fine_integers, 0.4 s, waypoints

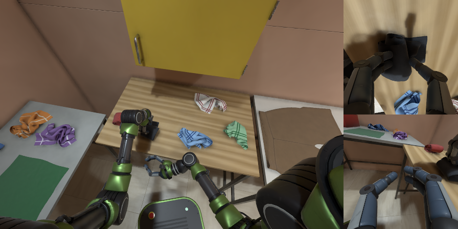R 367 80 800, 48 85 -21, 87 -42 26, 14, tips 0 -16 145, 12 15 147, -12 15 147. L 572 61 830, 6 -4 -100, 82 -56 7, 34, tips 0 26 146, 12 -25 147, -12 -25 147. Base. Head -9 54. Camera 104 -11 1595, 57 -9 -81, -15 -99 0
36671,7970,80012,-16731,-13085,-15830,1378,0,-1578,14538,1152,1513,14670,-1152,1509,14685,57221,6086,83012,27199,14380,592,3388,0,2609,14561,1152,-2493,14663,-1152,-2484,14688,0,0,0,-1517,9508

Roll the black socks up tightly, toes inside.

36679,7973,80009,-16731,-13085,-15830,1379,0,-1659,14601,1152,1520,14678,-1152,1546,14635,57826,5700,83576,27010,14285,659,3912,0,2832,14560,1151,-2720,14662,-1152,-2716,14687,20,4,2,-1517,9495
